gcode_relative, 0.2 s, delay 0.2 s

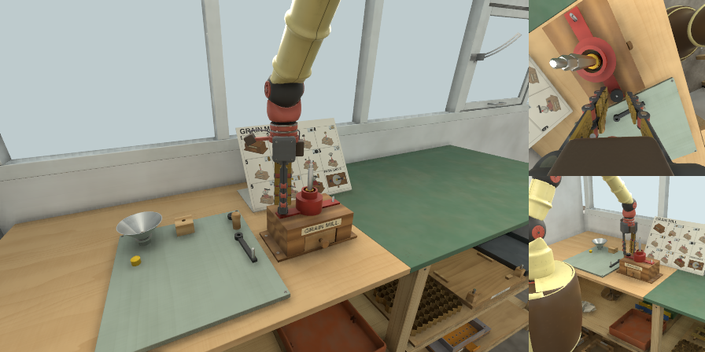R 615 -255 119, -1 1 -100, -70 72 2, 37. Base. Camera 231 163 428, 68 -63 -38, -69 -73 -2

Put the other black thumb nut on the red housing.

G91 G1 X25.9 Y4.9 Z-0.7 A0.1 B0.2 C12.5 S48.3
